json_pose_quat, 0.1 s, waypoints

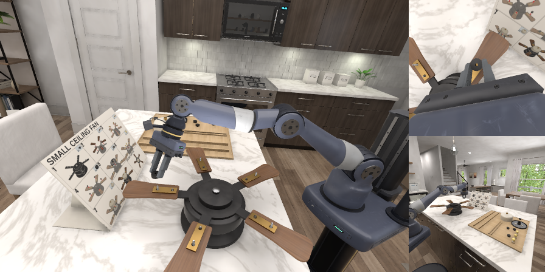R 776 -197 195, 42 21 -88, 44 -90 -1, 26. Base. Camera 871 326 614, -38 -79 -47, -91 40 7
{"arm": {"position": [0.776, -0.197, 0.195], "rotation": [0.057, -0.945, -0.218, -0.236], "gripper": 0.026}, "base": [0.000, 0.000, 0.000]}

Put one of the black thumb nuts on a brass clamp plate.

{"arm": {"position": [0.775, -0.197, 0.195], "gripper": 0.016}}
